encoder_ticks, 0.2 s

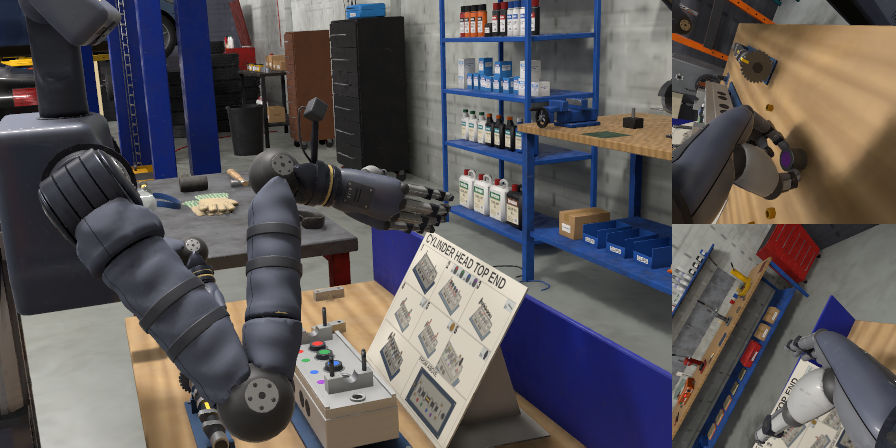R joints 29 30 -17 143 7 -93 131, 529 -194 1219, 81 57 -16, 52 -81 -27, 96, tips 15 -12 123, 21 106 124, 4 106 125, -13 107 122, -28 104 102. L joints -29 41 15 109 85 -80 -118, 300 332 807, 34 -10 -93, 29 96 0, 16, tips 15 -24 124, 15 -67 126, 6 -43 74, -10 -40 66, -21 -39 59. Torso joints 759. Base. Camera 53 -1274 1452, 30 92 -23, 95 -32 -5
2382,2393,1858,3670,2128,994,3544,96,15,-12,123,21,106,124,4,106,125,-13,107,122,-28,104,102,1722,2509,2219,3289,3010,1141,707,16,15,-24,124,15,-67,126,6,-43,74,-10,-40,66,-21,-39,59,759,0,0,2048

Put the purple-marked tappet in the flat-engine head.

2382,2393,1858,3670,2128,994,3544,96,15,-12,123,21,106,124,4,106,125,-13,107,122,-28,104,102,1722,2509,2220,3290,3010,1141,707,1,15,-30,123,16,-60,124,6,-44,73,-10,-40,65,-21,-39,59,759,0,0,2048
